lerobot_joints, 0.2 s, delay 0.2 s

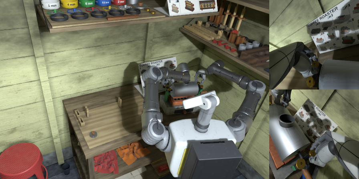R joints 88 67 -80 85 101 -52 2, 772 -314 228, -1 0 -100, 83 55 -1, 18, tips 15 32 134, 26 67 136, 7 66 135, -11 43 66. L joints 112 21 -101 76 86 -88 120, 739 -30 228, 0 1 -100, -71 -70 -1, 19, tips 15 -32 134, 25 -66 135, 6 -67 135, -11 -43 66. Torso joints 649. Base. Camera -679 480 1202, 81 -14 -58, -12 -99 7
{"right_j1.pos": 88.3, "right_j2.pos": 67.3, "right_j3.pos": -79.8, "right_j4.pos": 84.7, "right_j5.pos": 100.6, "right_j6.pos": -52.3, "right_j7.pos": 2.4, "right_grip.pos": 18, "right_thumb_x.pos": 15.5, "right_thumb_y.pos": 31.8, "right_thumb_z.pos": 134.0, "right_index_x.pos": 26.2, "right_index_y.pos": 66.8, "right_index_z.pos": 135.7, "right_middle_x.pos": 6.5, "right_middle_y.pos": 66.0, "right_middle_z.pos": 134.8, "right_ring_x.pos": -11.2, "right_ring_y.pos": 43.4, "right_ring_z.pos": 66.0, "left_j1.pos": 111.9, "left_j2.pos": 20.9, "left_j3.pos": -100.7, "left_j4.pos": 76.4, "left_j5.pos": 85.6, "left_j6.pos": -87.9, "left_j7.pos": 120.0, "left_grip.pos": 18, "left_thumb_x.pos": 15.5, "left_thumb_y.pos": -31.6, "left_thumb_z.pos": 133.9, "left_index_x.pos": 25.5, "left_index_y.pos": -66.2, "left_index_z.pos": 135.3, "left_middle_x.pos": 6.3, "left_middle_y.pos": -67.2, "left_middle_z.pos": 134.9, "left_ring_x.pos": -10.6, "left_ring_y.pos": -43.3, "left_ring_z.pos": 66.0, "t1.pos": 649.1, "forward.pos": 0.0, "left.pos": 0.0, "turn_left.pos": 0.0}

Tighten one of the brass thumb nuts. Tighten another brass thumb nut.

{"right_j1.pos": 93.1, "right_j2.pos": 66.1, "right_j3.pos": -90.0, "right_j4.pos": 95.7, "right_j5.pos": 69.1, "right_j6.pos": -62.9, "right_j7.pos": 69.5, "right_grip.pos": 3, "right_thumb_x.pos": 16.5, "right_thumb_y.pos": 46.3, "right_thumb_z.pos": 130.0, "right_index_x.pos": 24.1, "right_index_y.pos": 58.4, "right_index_z.pos": 133.3, "right_middle_x.pos": 6.5, "right_middle_y.pos": 61.8, "right_middle_z.pos": 133.0, "right_ring_x.pos": -11.2, "right_ring_y.pos": 44.9, "right_ring_z.pos": 61.1, "left_j1.pos": 108.3, "left_j2.pos": 34.7, "left_j3.pos": -98.7, "left_j4.pos": 92.2, "left_j5.pos": 72.8, "left_j6.pos": -62.2, "left_j7.pos": 86.3, "left_grip.pos": 4, "left_thumb_x.pos": 16.5, "left_thumb_y.pos": -44.4, "left_thumb_z.pos": 130.2, "left_index_x.pos": 24.7, "left_index_y.pos": -60.4, "left_index_z.pos": 133.7, "left_middle_x.pos": 6.9, "left_middle_y.pos": -62.4, "left_middle_z.pos": 133.2, "left_ring_x.pos": -10.6, "left_ring_y.pos": -44.5, "left_ring_z.pos": 61.6, "t1.pos": 648.2, "forward.pos": -0.1, "left.pos": -0.1, "turn_left.pos": 0.0}
